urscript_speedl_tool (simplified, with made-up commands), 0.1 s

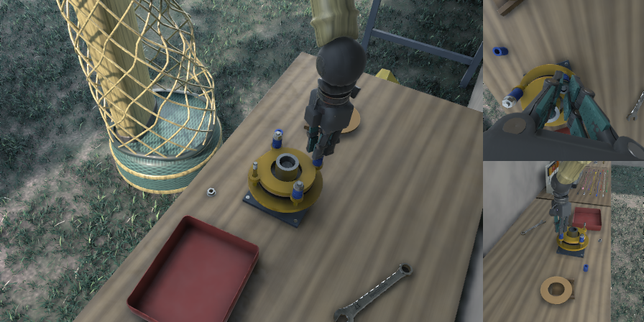R 177 662 589, -1 100 0, 41 1 -91, 13. Camera 815, 0 77 64, 100 0 0

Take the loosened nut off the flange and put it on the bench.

speedl(in_tool([-0.001, 0.000, 0.000, -0.06, -0.02, -2.19]), a=5)
rq_move(255)
